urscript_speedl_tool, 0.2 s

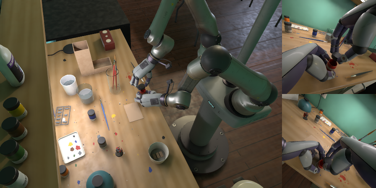R 8 807 692, 0 100 0, -91 0 -42, 24, tips 17 31 136, 24 71 137, 5 73 137, -11 28 71. L 10 867 688, -31 57 76, 93 0 38, 29, tips 17 -26 137, 24 -71 138, 6 -72 138, -11 -30 88. Camera 1690, 0 79 62, 100 0 0

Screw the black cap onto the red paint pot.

speedl(in_tool([0.013, 0.001, 0.005, 0.00, 0.00, 0.00]), a=5) # right
rq_move(232) # right
set_thumb([0.000, 0.000, 0.000]) # right
set_index([0.000, 0.000, 0.000]) # right
set_middle([0.000, 0.000, 0.000]) # right
set_ring([0.000, 0.000, 0.000]) # right
speedl(in_tool([0.000, 0.000, 0.000, 0.00, 0.00, 0.00]), a=5) # left
rq_move(228) # left
set_thumb([0.014, -0.115, -0.044]) # left
set_index([-0.006, 0.053, -0.015]) # left
set_middle([0.000, 0.054, -0.022]) # left
set_ring([0.000, 0.012, -0.022]) # left
